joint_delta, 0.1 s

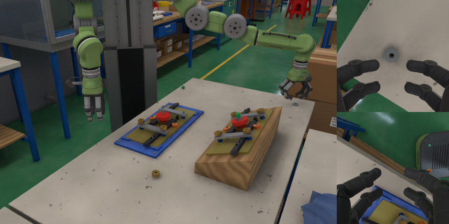R joints -5 -17 69 62 118 151 -51, 478 -162 99, 0 0 -100, -99 11 0, 34, tips 19 -25 147, 18 25 147, -18 26 147, -18 -25 147. L joints 66 42 26 17 32 -102 54, 322 729 26, 0 0 -100, -4 -100 0, 36, tips 19 26 131, 18 -26 130, -18 -26 130, -18 26 131. Torso joints 711. Base. Camera 1471 -78 598, -88 16 -45, 18 98 0

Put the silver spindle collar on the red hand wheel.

R501499500501500500499501t500500500i500500500m500500500r500500500 L500495507502501497502499i500500500m500500500r500500500 B500500500
